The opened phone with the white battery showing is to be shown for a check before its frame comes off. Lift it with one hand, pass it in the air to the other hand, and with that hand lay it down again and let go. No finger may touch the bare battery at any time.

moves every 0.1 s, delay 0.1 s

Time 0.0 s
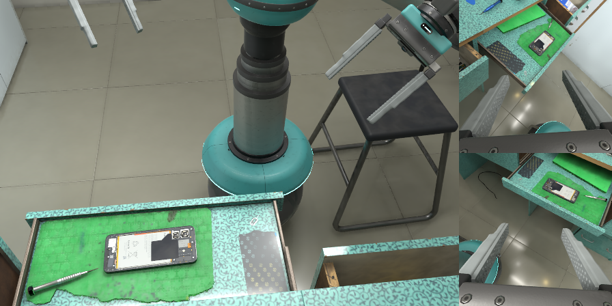C547 R443613431539567438415500447080e417619518 L541606378429562468434457562080e613613438

hold
Le497504497
Le492511493
Le489515491
Le487515490
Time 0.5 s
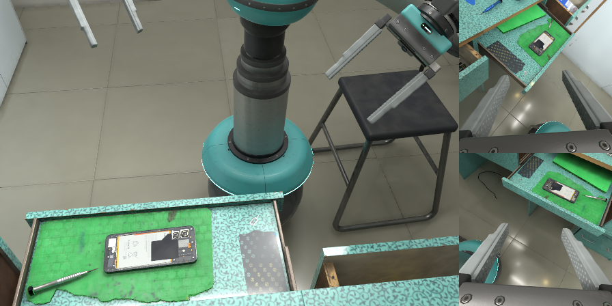C547 R443613431539567438415500447080e417619518 L541606378429562468435457562080e611616437

Le486514489
Le486514489
Le485514488
L497501498e486511488
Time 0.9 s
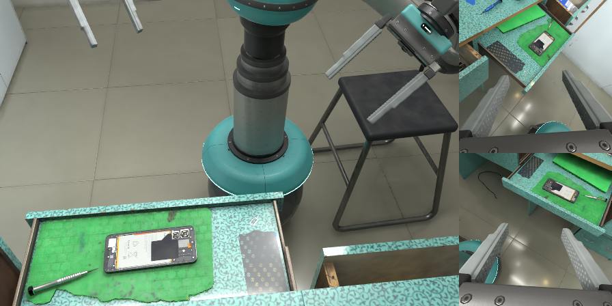C547 R443613431539567437415500447080e417619519 L541606378429562468435457563080e604623431

L487503495499502499500e492503490
L476507491498504498500
L466510488497506497500
L460514486496507497500
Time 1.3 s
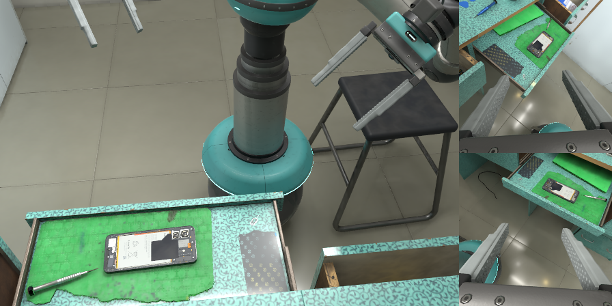C547 R443613431539567437415500447080e417619519 L532609374429564470437461567080e602622426

L458518485495508496500e495490481
L458520485495510496500e494488479
L458522485494511496500e494483478
L459523486494511496500e493480477
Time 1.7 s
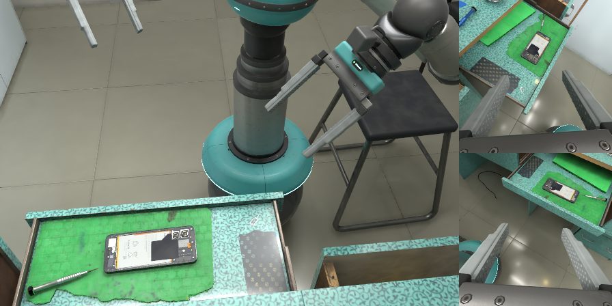C547 R443613431539567438415500447080e417619519 L513618368430567476445470578080e600616417

L460525487494511496500e490480476
L462526486494511496500e484486476
L463528486494511496500e475500478
L463529486493512496500e466514481
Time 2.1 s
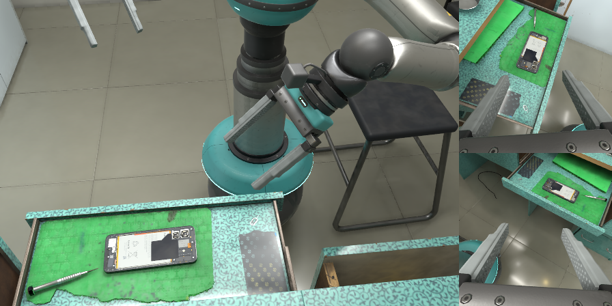C547 R443613431539567437415500447080e417619519 L497629362431570481457481588080e592611407

L462531487493513496500
L463532488494513496500
L464533489494512497500
L465534489493511497500
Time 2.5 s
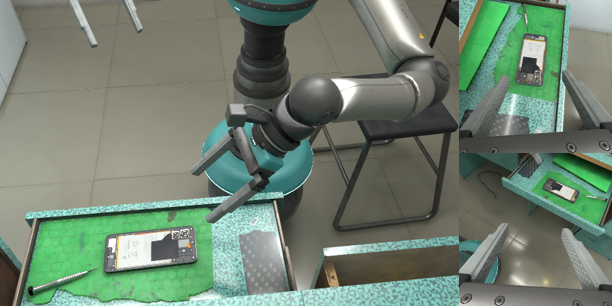C547 R443613431539567437415500447080e417619519 L481643357433573488474492596080e575619401

L468535490494511497500
L472534492495509497500
L479529495497505498500
L485522497498502500500
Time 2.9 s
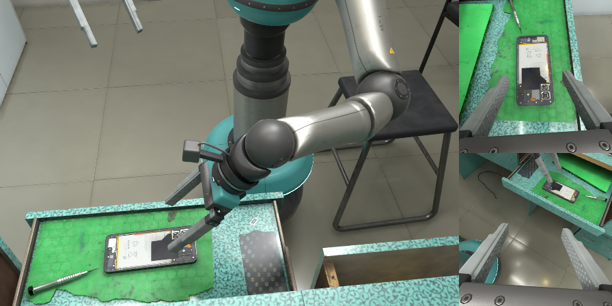C547 R443613431539567437415500447080e417619519 L470658353435575491486499599080e561624400

L493512498
L498504499500500500500
hold
hold
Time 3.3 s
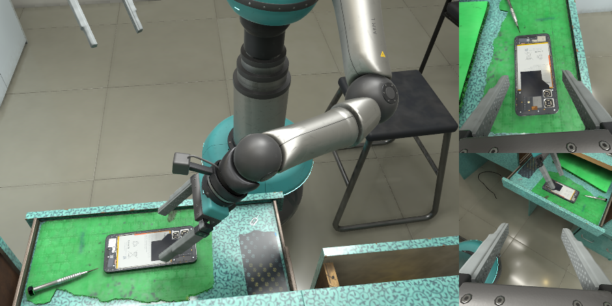C547 R443613431539567438415500447080e417619519 L468661353435575492487500599080e559625400

L499508498
L497515497
L496516498
L497511499499500500500
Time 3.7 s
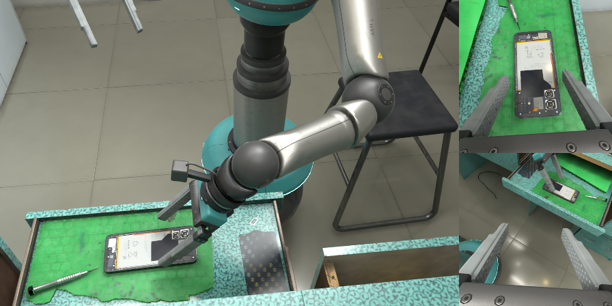C547 R443613431539567438415500447080e417619519 L467666352435575492487500599080e557626401

L498509500
L499508500
L499507500
L499505500
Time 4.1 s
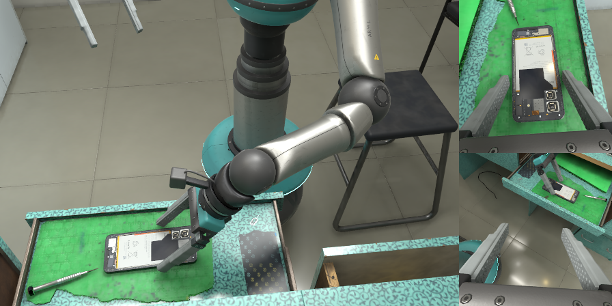C547 R443613431539567438415500447080e417619519 L466669352435575491487501599080e556627401

L499503500
hold
hold
hold
L500499500500500500486
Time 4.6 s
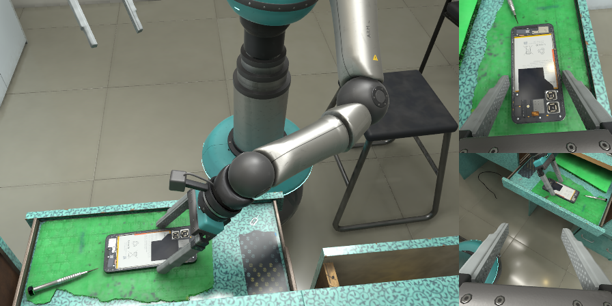C547 R443613431539567438415500447080e417619519 L466670352435575491487501599080e556627401

hold
hold
hold
R499501494 L500495500
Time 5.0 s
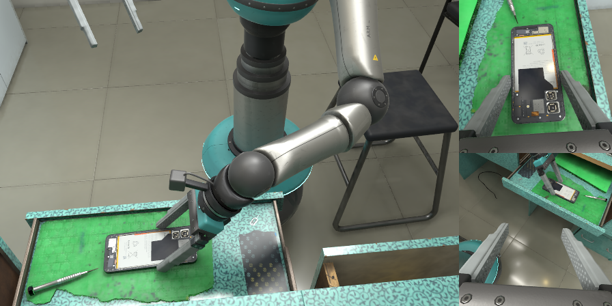C547 R443613431539567438415500447080e417619519 L466670352435575491487501599074e556627401

R498503483499498501500 L500486500
R498505471498497503500 L501476500499503500500
R501507462498496504500 L502470501498509501500
R504509456498495505500 L503470503496514501500
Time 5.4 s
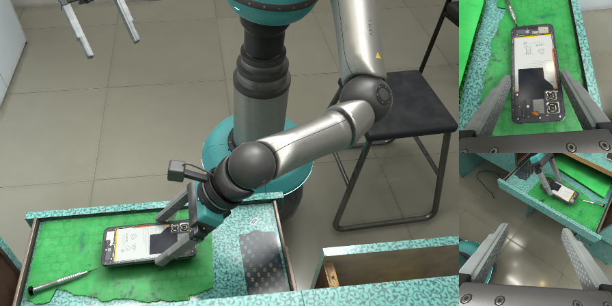C547 R443616420540568438418496443080e418619508 L466661352434575494493502600074e557624399

R507511454497494505500 L502473503495516501500
R510513455497493505500 L502478503495517501500
R512513455497493506500 L503483503495517501500
R514514456497494506500 L504486504494517502500
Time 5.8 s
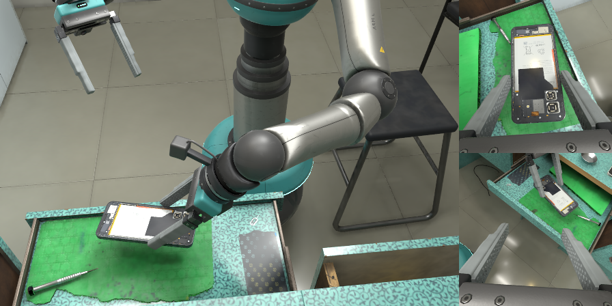C547 R446620403541568440424490436080e420619496 L467652353433574504515509599074e556620396

R516515457496494505500 L504487504494517502500
R517516457496494505500 L503488504495517502500
R518516457497494505500 L503489504495517502500
R519517460497495505500 L504491504495517502500
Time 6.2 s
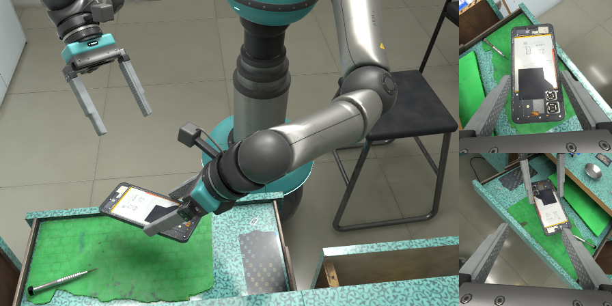C547 R454628382542569441433480429080e429616477 L469646355434573516542518589074e554615394

R520517462497495504500e523497471 L505493504495517502500
R518517467498496503500e523498475 L504494504496515503500
R515514475499498502500 L503496503497512502500
R509509485 L502497502498508501500
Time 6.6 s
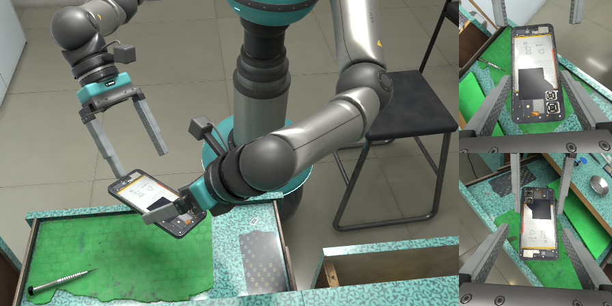C547 R462635368542570442438475425080e438615467 L471644357436573526560525576074e551613392

R504504494499500501500
hold
R500500500
hold
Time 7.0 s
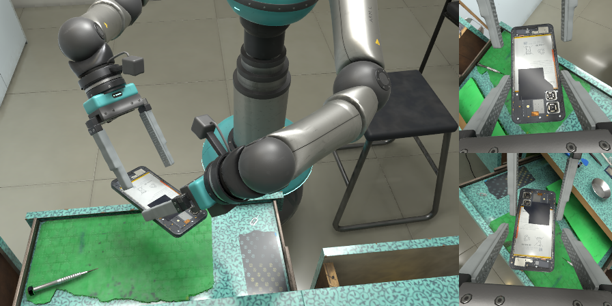C547 R463636366541570441439474426080e439615465 L471644357437573527562526574074e550612392

hold
R500505499500501500500
R500511497
R500513497501501500500
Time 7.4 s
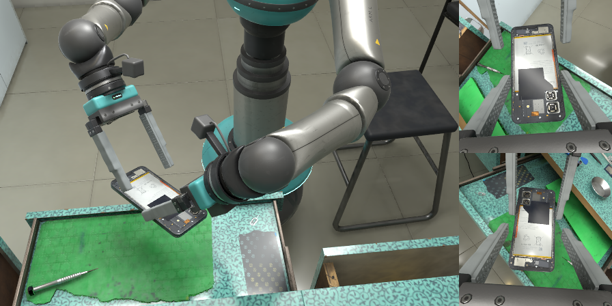C547 R463638365541570441438474426080e440615465 L471644357437573527562526574074e550612392

R499510497
R499509498
R499508498
R499507498
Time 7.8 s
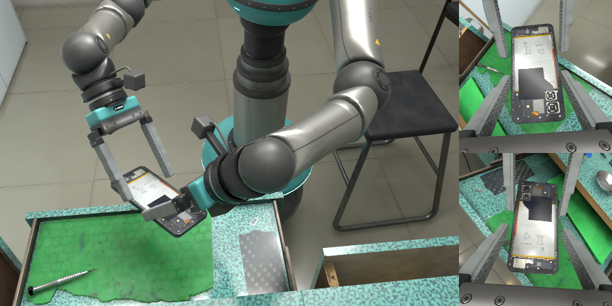C547 R463642364541570441438474426080e440616465 L471644357437573527562526574074e550612392

R500505498
hold
hold
hold
R500500500500500500486
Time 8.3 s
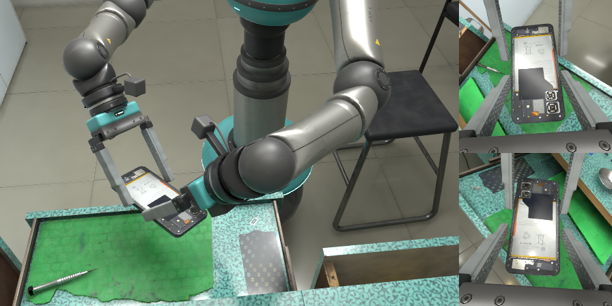C547 R463644364540570441437474426080e441616465 L471644357437573527562526574074e550612392

hold
hold
hold
L500500500500500500510
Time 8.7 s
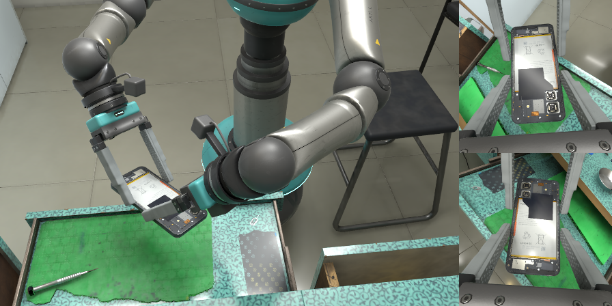C547 R463644364540570441438474426075e441616465 L471644357437573527562526574074e550612392

hold
hold
hold
L503495501
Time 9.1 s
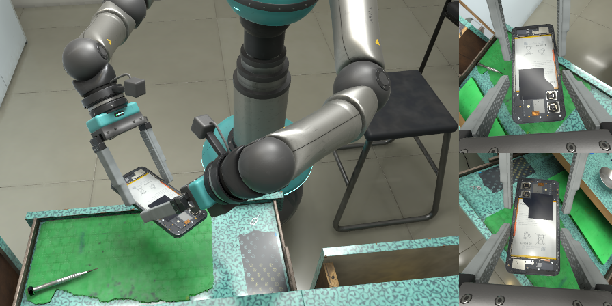C547 R463644364540570442438475426075e441616465 L471644357437573527562526574080e550612392

L507486502
R500500499500502499500 L515477504502500499500
R501504497500504499500 L523472507505500498500e512493498
R502508494501508498500 L527473508509499496500
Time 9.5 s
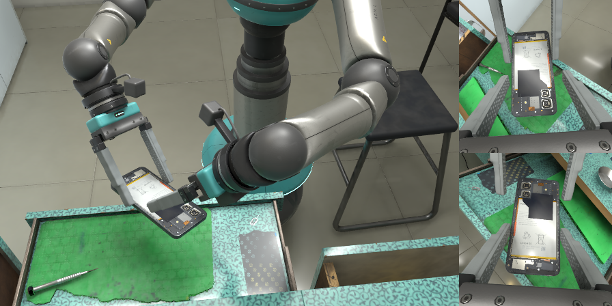C547 R463645363539570441435475428075e442617465 L477635359438573529562522575080e555610392

R501509492502513497500 L529480510512498493500
R501511492503516496500 L528486511512498492500
R501511493503517495500 L526490511510499493500
R500510493503518495500 L520495508507500495500
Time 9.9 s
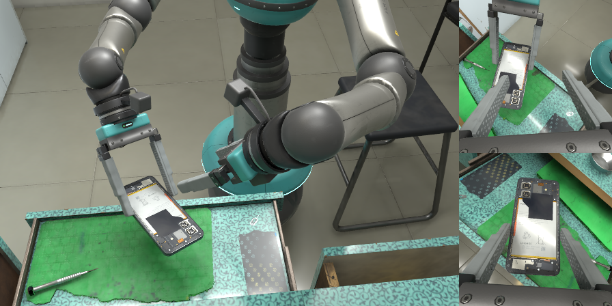C547 R463649360531571436422481441075e444619465 L487628363443573538561505579080e558607391

R500510493502518495500
R501511494502518495500 L502500501
R500512495502518495500 L500500500500500500500
R500512495502518494500 L500500500
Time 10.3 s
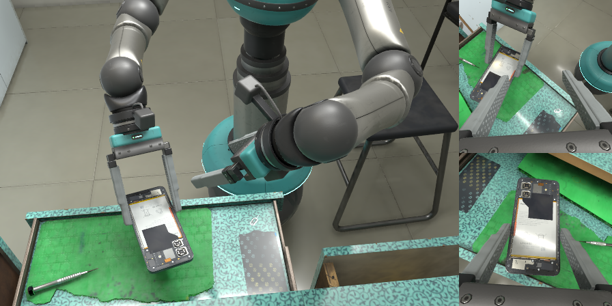C547 R463655357516572432406490467075e449623464 L491627364446573542561500579080e561606391

R500514494501518494500e516510498
R500517495501517495500e515509498 Le503498499
R501519496501516495500e510505498
R501521497501513496500e505501498
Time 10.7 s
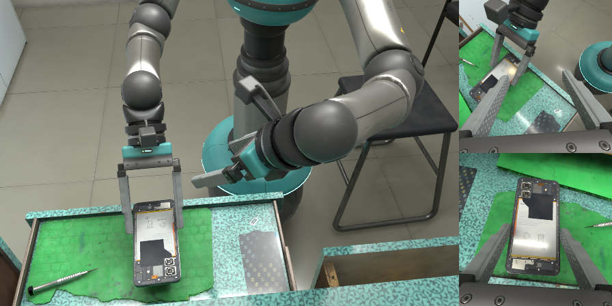C547 R464662355504572431400498492075e454626463 L491627364446573542561500580080e561606391

R500522498500507498500e502499499
R500517499e500499500
hold
hold
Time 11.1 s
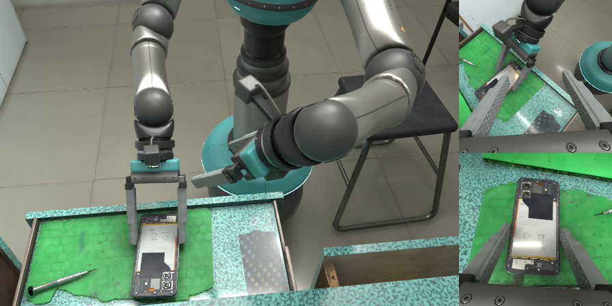C547 R464669354501572431400500498075e455625463 L491627364445573542561500580080e561605391

hold
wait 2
R499500500
R500502500
R500504500e497498499
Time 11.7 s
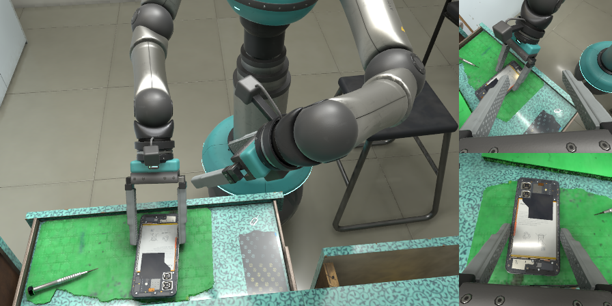C547 R463669354501572431400500498075e455625463 L491627364445573542561500579080e561605391

R501504500e496497499
R499504500e497498499
R500505500e499499500
R500500500500500500500
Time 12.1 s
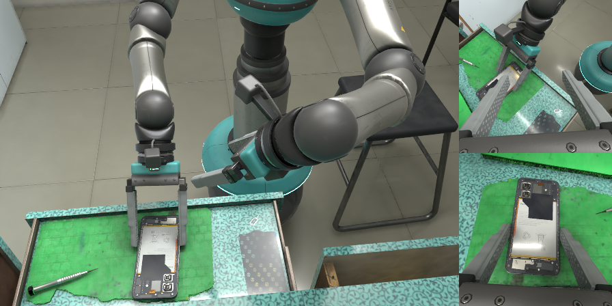C547 R464670354501572431400499498075e454624462 L491627364445573542561500579080e561605391

hold
hold
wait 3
R500500500500500500510
hold
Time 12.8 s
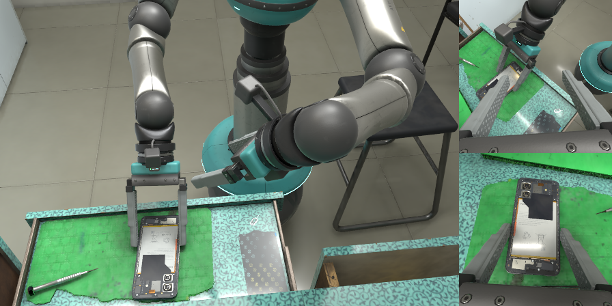C547 R464670354501572431400499498075e454624463 L491627364445573542561500579080e561605391

hold
hold
hold
R500494502
R500484506
